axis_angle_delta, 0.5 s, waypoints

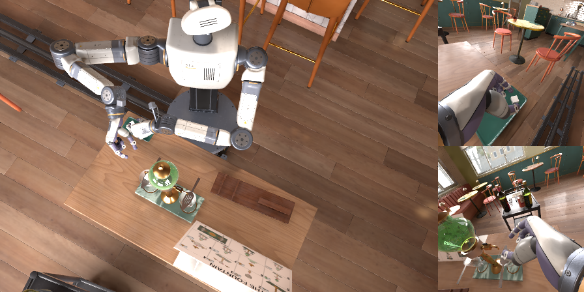R 520 -239 1022, 49 66 -57, 80 -60 0, 19, tips 15 23 124, 15 70 125, 6 43 74, -10 40 66, -22 39 59. L 292 -296 784, -56 -44 -70, -62 78 0, 17, tips 15 -24 124, 15 -68 125, 6 -44 75, -10 -40 66, -22 -39 59. Base. Camera 1009 76 2407, -36 2 -93, -7 100 5

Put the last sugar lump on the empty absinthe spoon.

right position: 0.0 0.0 0.0; gripper: 1.8; thumb: 0.1 -0.1 0.0; index: 0.0 0.0 0.0; middle: 0.0 0.0 0.0; ring: 0.0 0.0 0.0; little: 0.0 0.0 0.0
left position: -0.5 -1.3 -2.3; rotation: 0.55 -0.73 0.40 0.1; gripper: 0.9; thumb: 0.0 -0.6 0.0; index: 0.0 0.4 0.0; middle: 0.0 0.0 0.0; ring: 0.0 0.0 0.0; little: 0.1 0.0 -0.1
base: 0.0 0.0 0.0
